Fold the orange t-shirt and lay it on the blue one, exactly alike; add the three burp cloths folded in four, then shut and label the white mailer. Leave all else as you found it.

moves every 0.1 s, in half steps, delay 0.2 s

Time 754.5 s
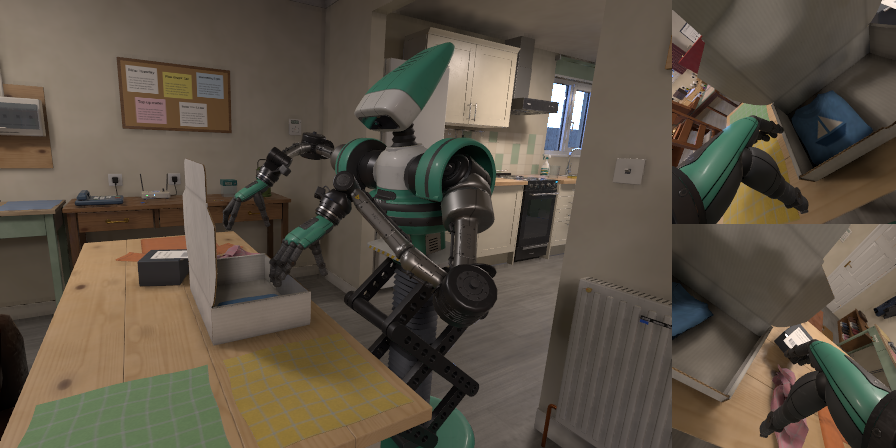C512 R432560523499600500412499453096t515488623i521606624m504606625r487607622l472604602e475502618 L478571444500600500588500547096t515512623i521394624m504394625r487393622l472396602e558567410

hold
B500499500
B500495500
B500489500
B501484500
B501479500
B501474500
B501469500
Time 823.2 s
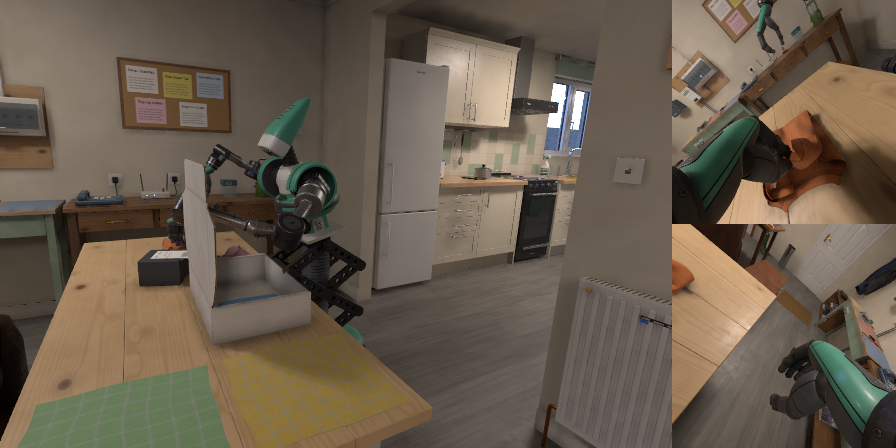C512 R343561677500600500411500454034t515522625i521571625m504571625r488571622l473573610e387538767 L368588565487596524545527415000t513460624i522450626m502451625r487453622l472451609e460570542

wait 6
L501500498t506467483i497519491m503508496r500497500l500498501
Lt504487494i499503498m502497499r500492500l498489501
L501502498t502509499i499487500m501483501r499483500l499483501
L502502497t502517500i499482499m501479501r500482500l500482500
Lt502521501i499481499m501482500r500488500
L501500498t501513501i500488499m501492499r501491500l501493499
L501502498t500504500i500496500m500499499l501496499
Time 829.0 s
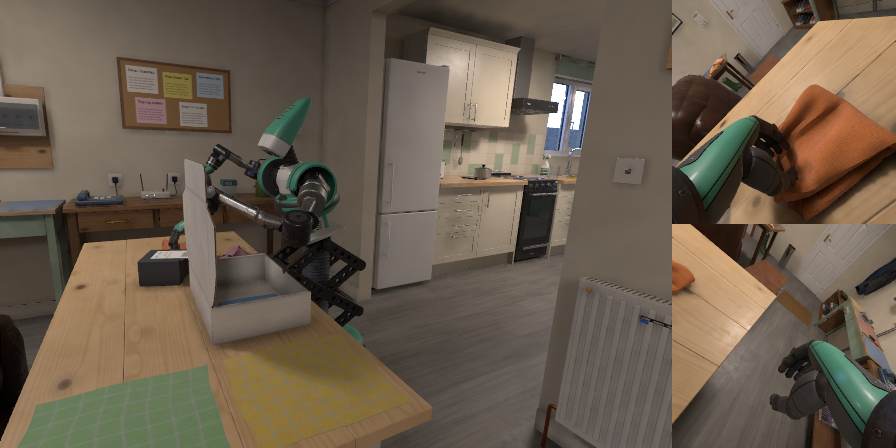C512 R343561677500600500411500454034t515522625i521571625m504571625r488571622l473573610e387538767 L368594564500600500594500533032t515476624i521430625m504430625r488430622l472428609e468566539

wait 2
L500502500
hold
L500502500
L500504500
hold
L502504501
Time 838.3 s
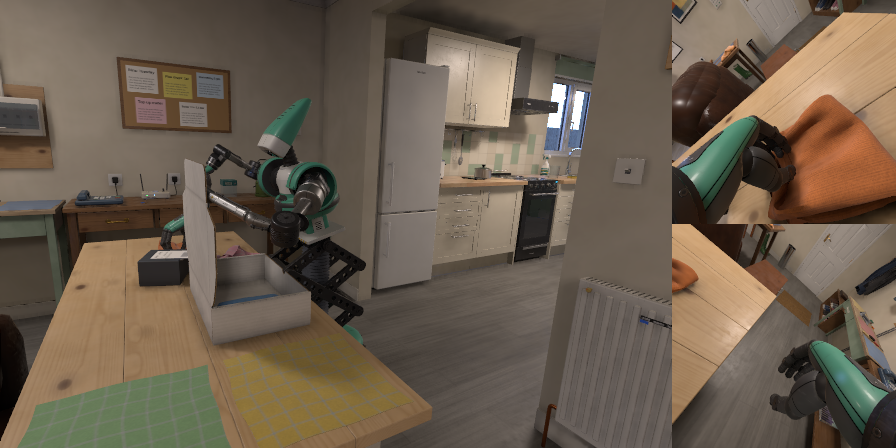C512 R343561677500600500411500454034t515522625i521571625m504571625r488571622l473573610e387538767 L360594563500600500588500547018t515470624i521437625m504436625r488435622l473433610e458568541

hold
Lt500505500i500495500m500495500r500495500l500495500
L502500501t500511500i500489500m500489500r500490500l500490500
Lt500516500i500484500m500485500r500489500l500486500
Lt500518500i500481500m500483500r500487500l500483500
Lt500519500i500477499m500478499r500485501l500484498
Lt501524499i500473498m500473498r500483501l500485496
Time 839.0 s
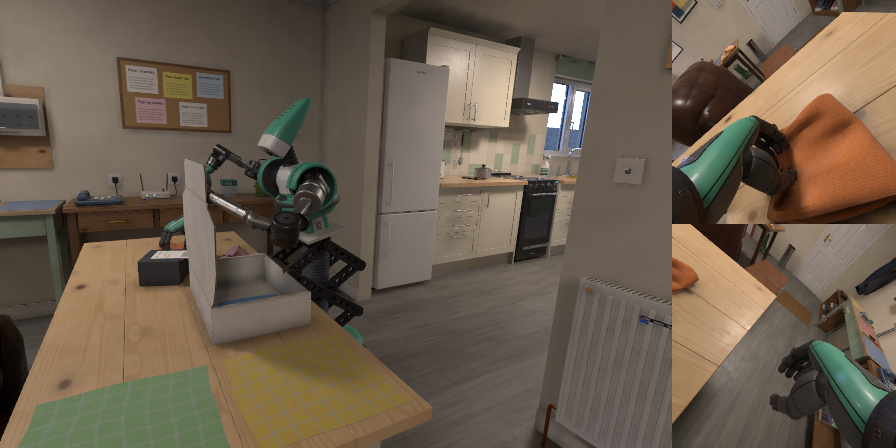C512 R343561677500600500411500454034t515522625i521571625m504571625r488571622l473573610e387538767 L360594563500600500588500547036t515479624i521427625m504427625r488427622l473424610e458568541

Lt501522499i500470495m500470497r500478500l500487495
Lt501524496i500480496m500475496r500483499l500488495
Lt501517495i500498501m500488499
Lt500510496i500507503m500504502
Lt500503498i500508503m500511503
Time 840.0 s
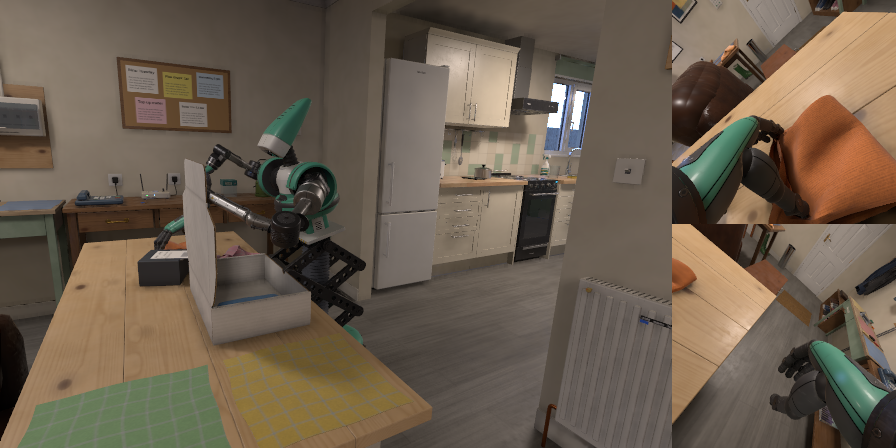C512 R343561677500600500411500454034t515522625i521571625m504571625r488571622l473573610e387538767 L360594563500600500588500547096t515515622i521396625m504396625r488396622l472397603e458568542

L502500501
hold
L502500501
hold
L503500499
hold
L502498501
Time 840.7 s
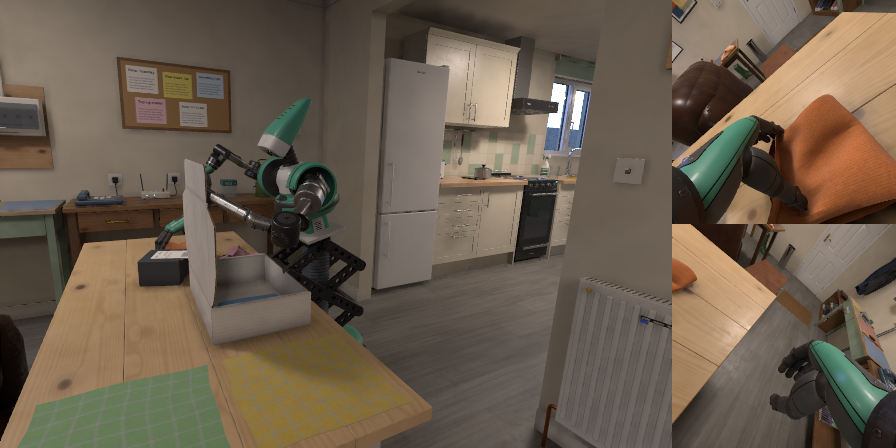C512 R343561677500600500411500454034t515522625i521571625m504571625r488571622l473573610e387538767 L361594563500600500588500547096t515510624i521397625m504396625r488396622l472397603e458568541

hold
L502500501
L502500501
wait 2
L502500501
hold
L502500501
hold
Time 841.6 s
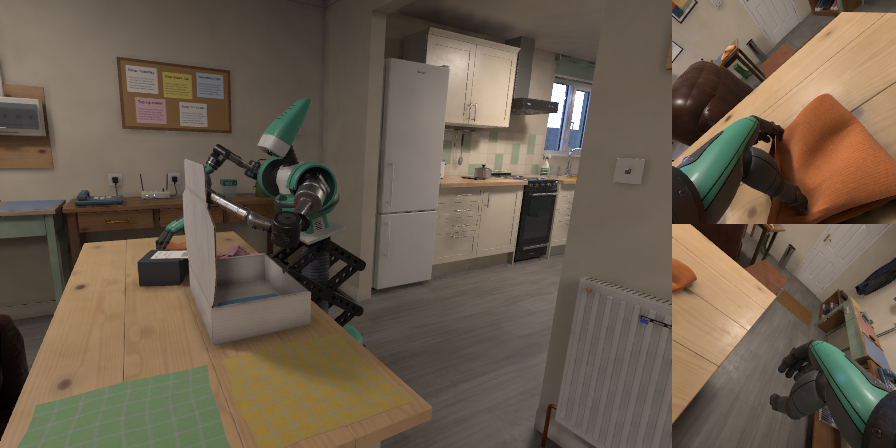C512 R343561677500600500411500454034t515522625i521571625m504571625r488571622l473573610e387538767 L361594564500600500588500547096t515510624i521397625m504396625r488396622l472397603e459568541

L502498501
hold
L502500501
L502500501
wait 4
L503488499
L503476499
L500470500
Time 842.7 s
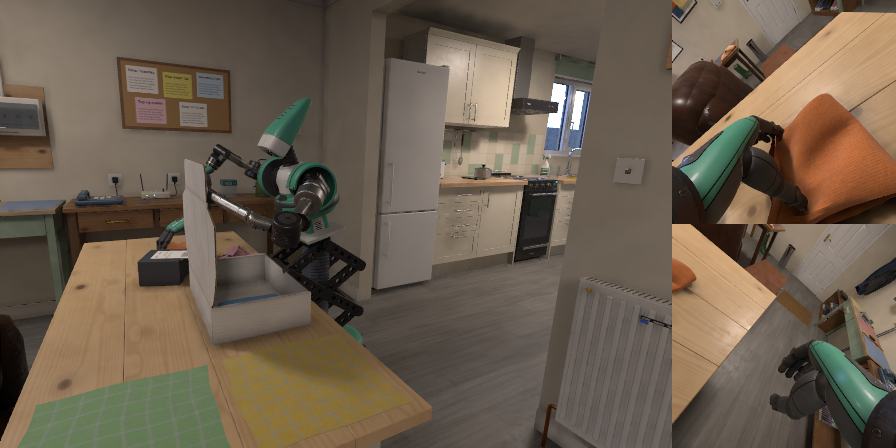C512 R343561677500600500411500454034t515522625i521571625m504571625r488571622l473573610e387538767 L362594564500600501588500547096t515510624i521397625m504396625r488396622l472397603e459568541

L499468502
L500466500500502500500
L500468500e495482497
L500470500499510502500
L500474500499520502500
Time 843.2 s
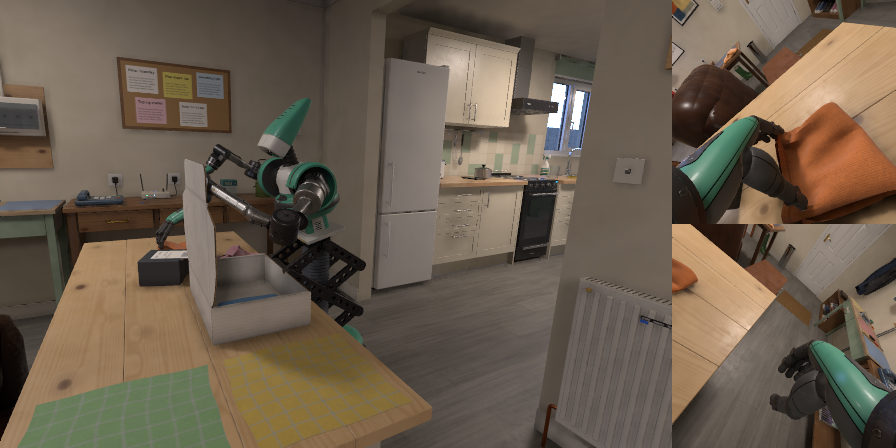C512 R343561677500600500411500454034t515522625i521571625m504571625r488571622l473573610e387538767 L362586564500600500589500546096t515510624i521397625m504396625r488396622l472397603e458566541

L500476504500528500500
L500476504500530500500
L499478506500532500500
L499480506500532500500
L499482509500530500500
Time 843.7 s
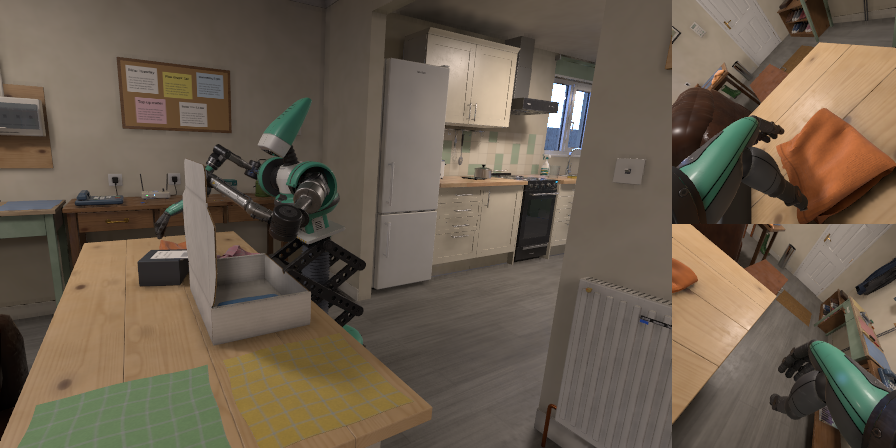C512 R343561677500600500411500454034t515522625i521571625m504571625r488571622l473573610e387538767 L362579565500600500597500526096t515510624i521397625m504396625r488396622l472397603e459562540

L498484511500528500500
L497488510500526500500
L497492510500526500500
L498494511502522501500
L499494509502518501500
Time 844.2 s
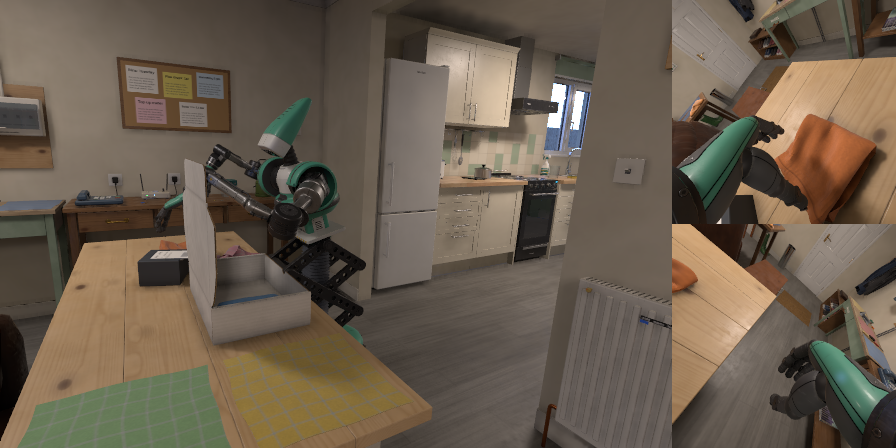C512 R343561677500600500411500454034t515522625i521571625m504571625r488571622l473573610e387538767 L361575567500600499600500498096t515510624i521397625m504396625r488396622l472397603e458561539

L500498504501510498500
hold
L500500500500500500500
hold
Lt500497500i500502500m500503500r500503500l500502501
L500498504500506500500t500492500i500508500m500509500r500508500l500506503
L497498510500512500500t500487500i500512500m500512500r500512500l500508504
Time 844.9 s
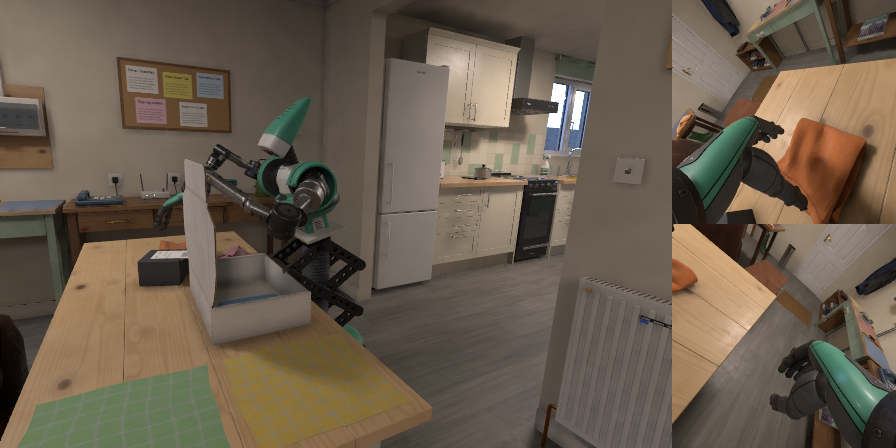C512 R343561677500600500411500454034t515522625i521571625m504571625r488571622l473573610e387538767 L361575568500600500599500487096t515510624i521397625m504396625r488396622l472397603e457561540

L494500510500514500500t500488500i500512500m500512500r500512500l500507503
L494500510500514500500t500487500i500512500m500512500r500512500l500507503
L494500513500516500500t500487500i500512500m500512500r500512500l500509502
L494500513500516500500t500487500i500512500m500512500r500512500l500511502
L494500513500518500500t500488500i500512500m500512500r500512500l500514501
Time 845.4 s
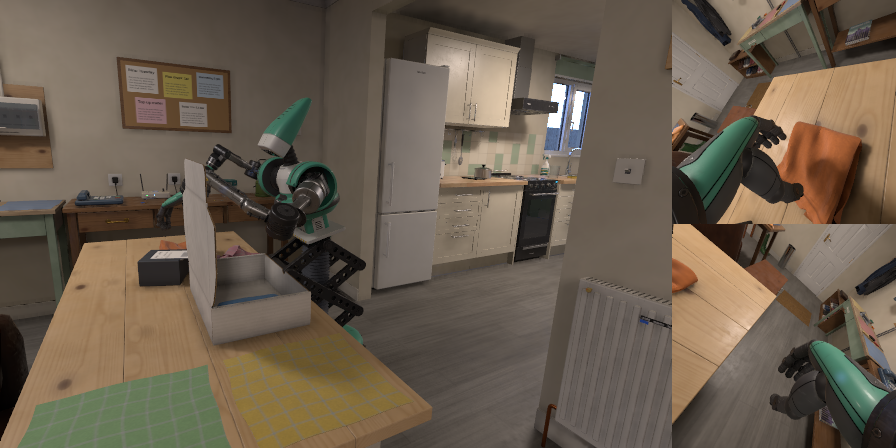C512 R343561677500600500411500454034t515522625i521571625m504571625r488571622l473573610e387538767 L360575571500600500597500477068t515495624i521412625m504411625r488411622l472407608e455561540

L493500515500518500500t500490500i500512500m500512500r500512500l500512500
L493500515500518500500t500491500i500505500m500510500r500507500l500511500
L493502515500520500500t500498500i500505500m500505500r500505500l500503500
L493502515502522501500t500498500i500503500m500503500r500503500l500504500
L493502515502522501500i500502500m500501500l500503500
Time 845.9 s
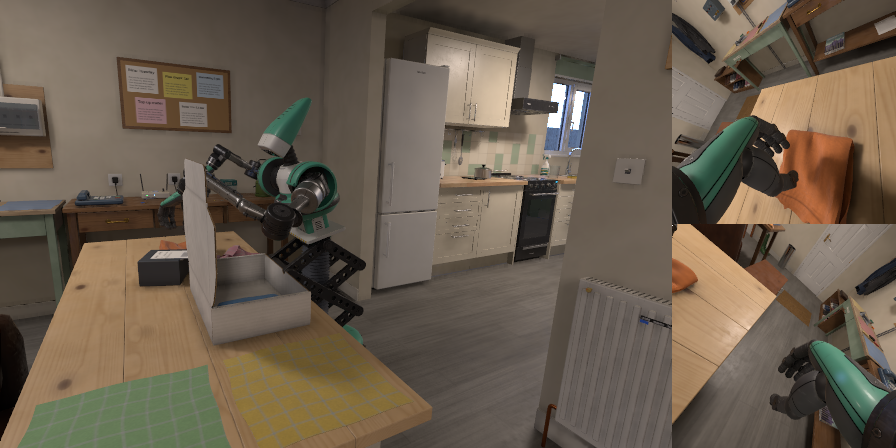C512 R343561677500600500411500454034t515522625i521571625m504571625r488571622l473573610e387538767 L358575574500600500592500461033t515477624i521430625m504429625r488429622l472425609e452562542

L492502516500522500500t501488497i500506498m500504499
L492502516500522500500t500499500i500501500m500501500
L492502516500522500500t500492498i500505499m500502499
L493502515500524500500t499504501i500498501m500499500
L493502515500524500500
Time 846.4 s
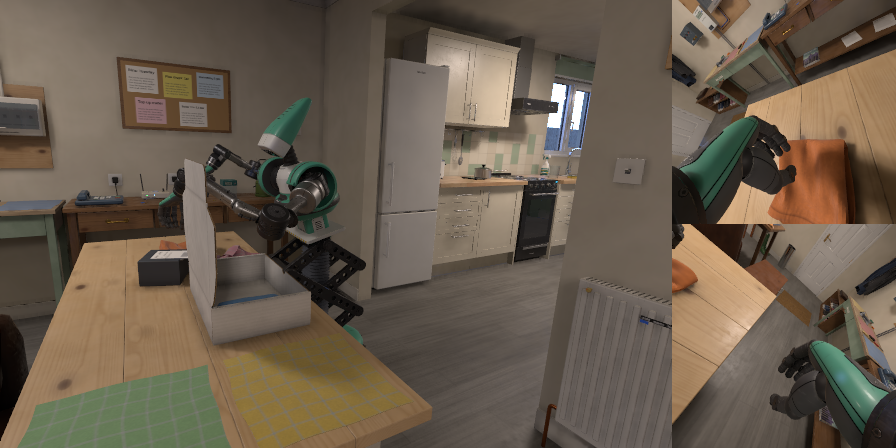C512 R343561677500600500411500454034t515522625i521571625m504571625r488571622l473573610e387538767 L356576579500600500582500443020t516470623i521435624m504434625r488432622l472430610e448563544

L492504516500524500500
L493504515500524500500t500502501m500499501e481494507
L493504515500524500500
L493504515498520499500
L492506516498518499500
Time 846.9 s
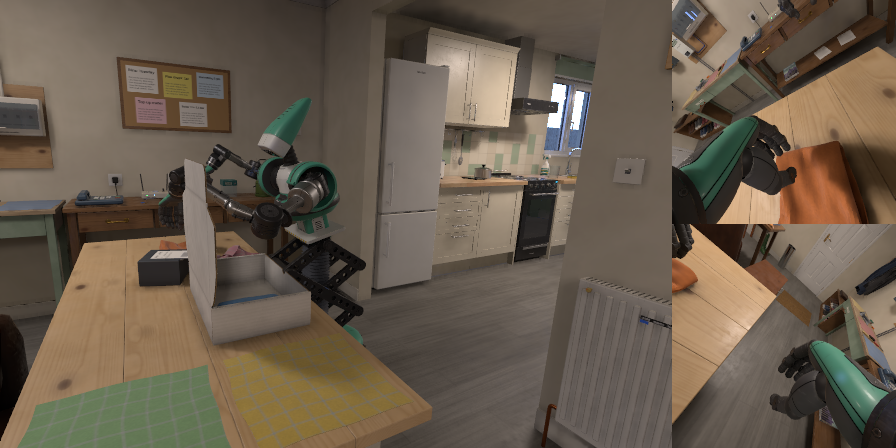C512 R343561677500600500411500454034t515522625i521571625m504571625r488571622l473573610e387538767 L354577583500600500569500427025t515473624i521433625m504433625r488432622l472430610e442562547

L494508517497516498500
L494510517495514497500
L492512516495514497500
L493514515497514498500
L494514513497514498500
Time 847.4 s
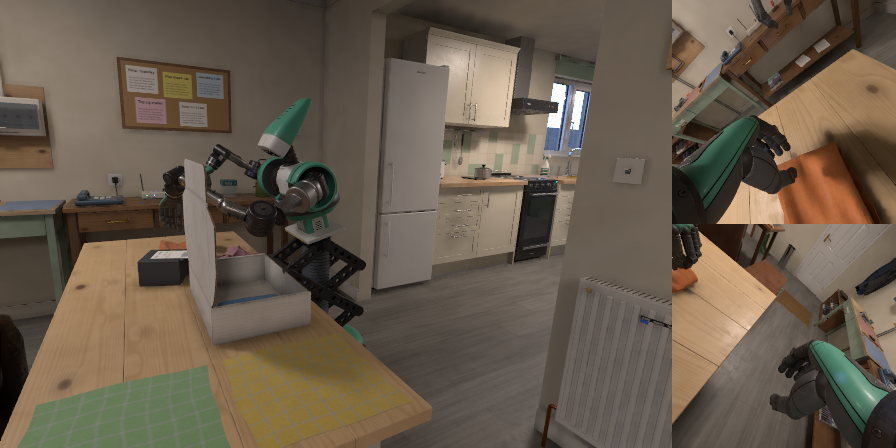C512 R343561677500600500411500454034t515522625i521571625m504571625r488571622l473573610e387538767 L352579587502600497553497415026t515474625i521433625m504432626r488432622l472430610e436561550

L495514511497512498500
L498514508497512498500
L498514503497510498500
L499514502
L500512500
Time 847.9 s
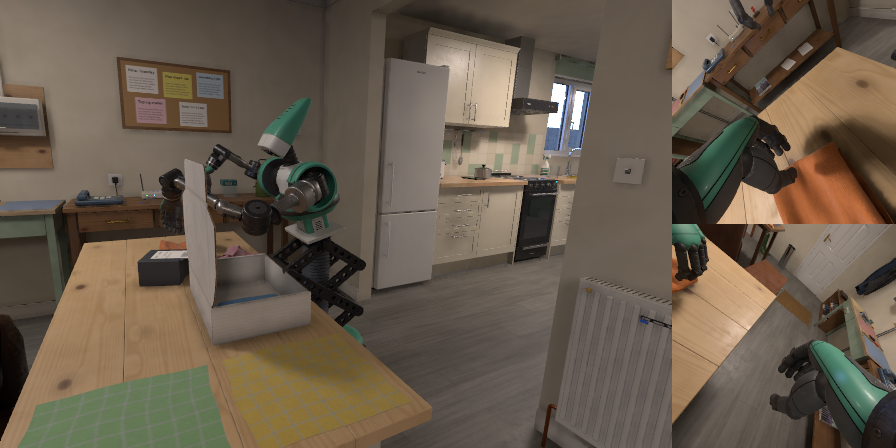C512 R343561677500600500411500454034t515522625i521571625m504571625r488571622l473573610e387538767 L351583590503600494542493410026t515474625i521433625m504432626r488432622l472430610e432561553

L500512500
L502512501
L502512501
L500512500
hold
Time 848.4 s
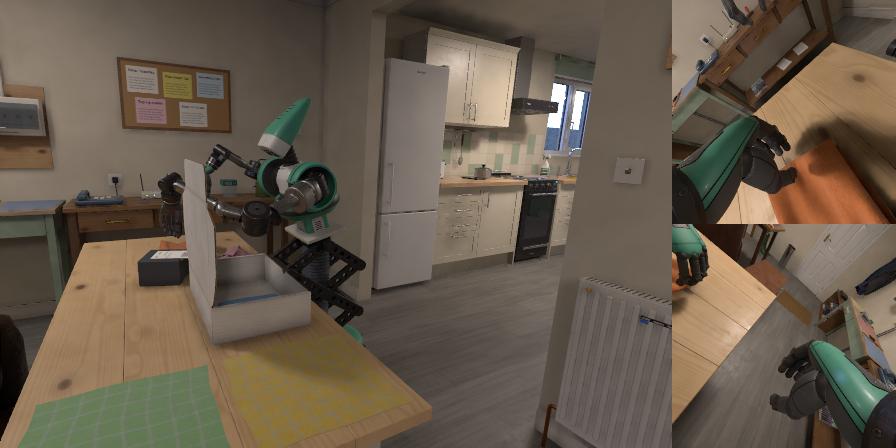C512 R343561677500600500411500454034t515522625i521571625m504571625r488571622l473573610e387538767 L350587591504600493540492409026t515474625i521433625m504432626r488432622l472430610e432563554

hold
hold
hold
L500504500
L501510498
L503516499
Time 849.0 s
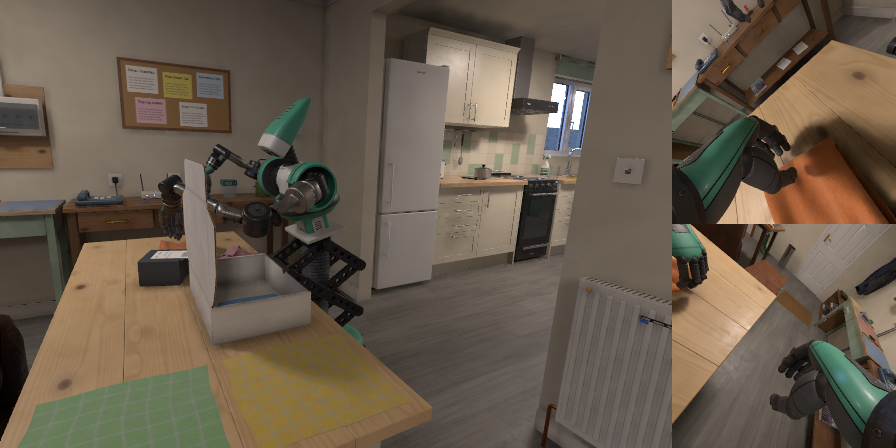C512 R343561677500600500411500454034t515522625i521571625m504571625r488571622l473573610e387538767 L350588591504600493540492409026t515474625i521433625m504432626r488432622l472430610e432563554

L502518501497502501500
L500518500
L500516500
L501514498
L501512498
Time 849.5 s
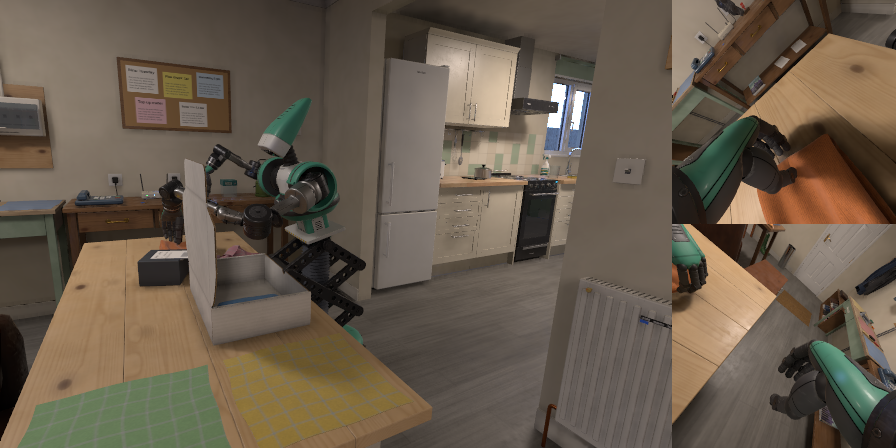C512 R343561677500600500411500454034t515522625i521571625m504571625r488571622l473573610e387538767 L350593590503600491539491409026t515474625i521433625m504432626r488432622l472430610e433565554

hold
hold
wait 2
L500502500
L500504500
L502506501
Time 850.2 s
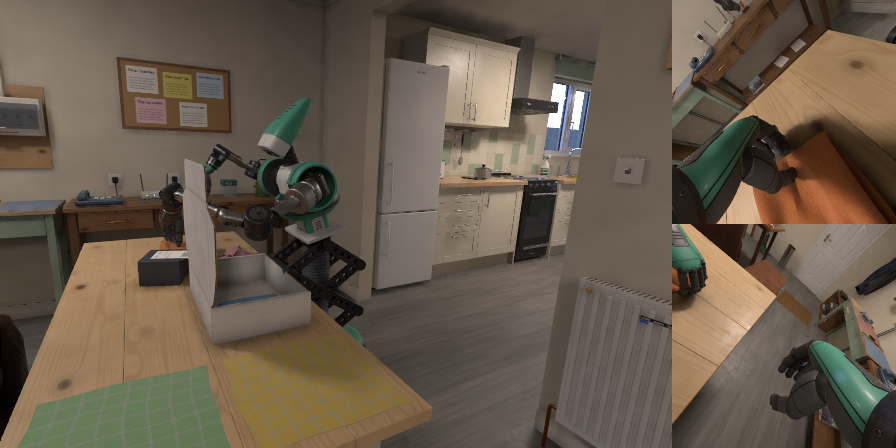C512 R343561677500600500411500454034t515522625i521571625m504571625r488571622l473573610e387538767 L350595590503600491539491409026t515474625i521433625m504432626r488432622l472430610e434566554

L502506501
L501506498
L501506498
L501506498
hold
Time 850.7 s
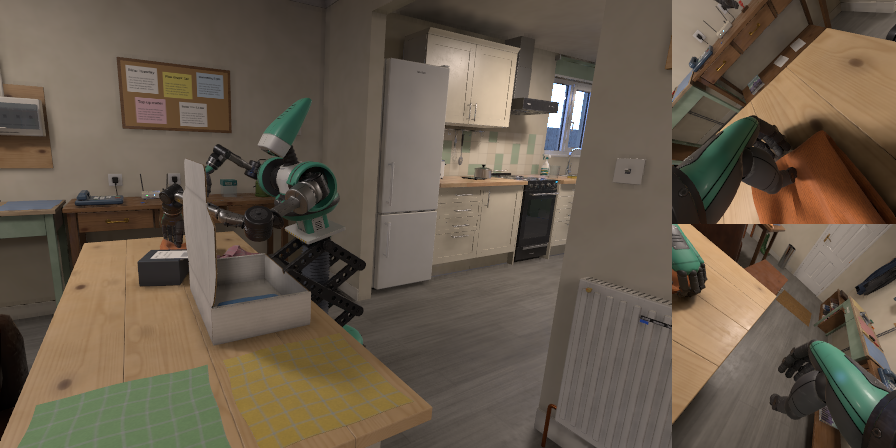C512 R343561677500600500411500454034t515522625i521571625m504571625r488571622l473573610e387538767 L351596590503600491539491409026t515473624i521433625m504432626r488432622l472430610e434567554

L500506500
hold
Lt501501500
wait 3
L501504498t501496500i500504500m500505500r500505500l500505500
L502504497t500496500i500505500
Li500505500m500506500r500505500l500506500
L502506497t500496500i500505500m500506500r500505500l500506500
L502506497t500496500i500505500m500506500r500505500l500506500
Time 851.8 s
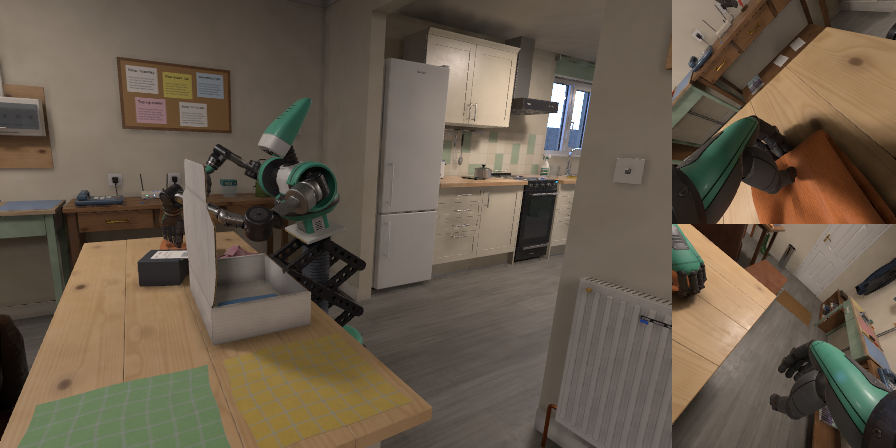C512 R343561677500600500411500454034t515522625i521571625m504571625r488571622l473573610e387538767 L351597590503600491539491409021t515472624i521436625m504436626r488435622l472433610e434567554

L502504497t501496500i500505500m500506500r500505500l500506500
L502506497t501495500i500506500m500506500r500505500l500506500
L503506495t501495500i500506500m500506499r500505500l500506500
Lt501495500i500506500m500507499r500505500l500506500
L502506497t501494500i500507499m500507499r500506500l501506500
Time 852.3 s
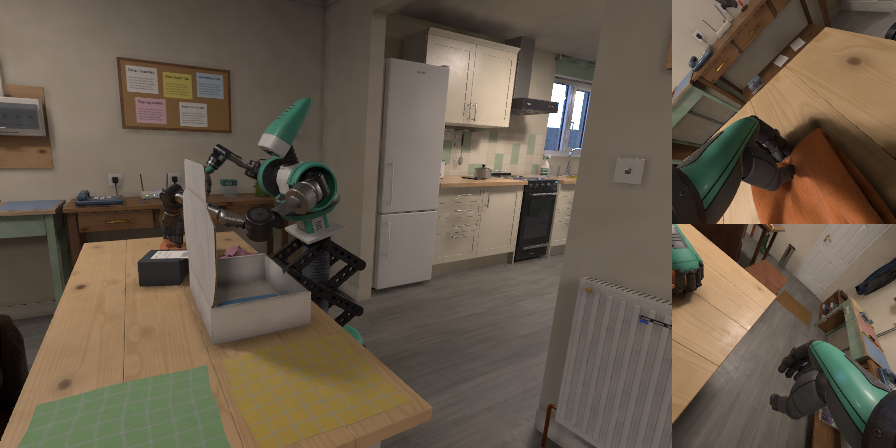C512 R343561677500600500411500454034t515522625i521571625m504571625r488571622l473573610e387538767 L351597589503600491539491409010t514469624i521443626m504444626r488442622l472442610e435567554

L502506497t501495500i500507499m500506500r500506500l501505499
L502506497t501493498m500502498r500506500
Lt502478492i499513495m501507496
L501506498t504465484i498519491m501511494
Lt505460480i497521490m501513494
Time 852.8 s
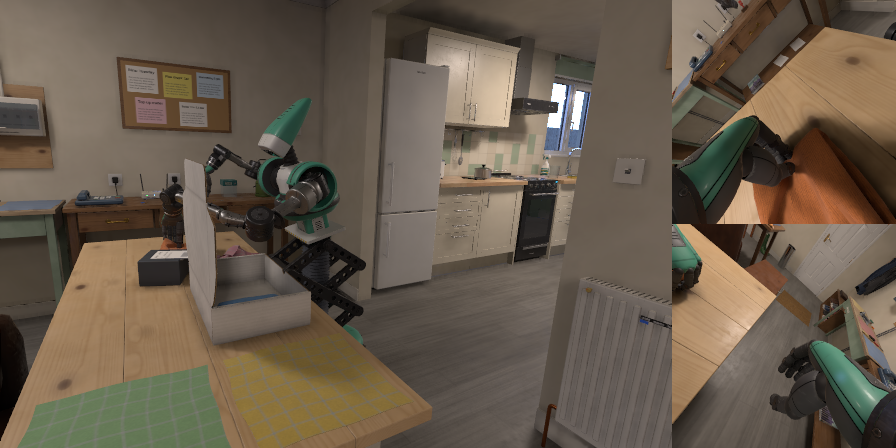C512 R343561677500600500411500454034t515522625i521571625m504571625r488571622l473573610e387538767 L351596589503600491539491409001t515465625i521450626m504450626r488451622l473450609e435567553

hold
hold
Li497522489
Lt505461479
hold
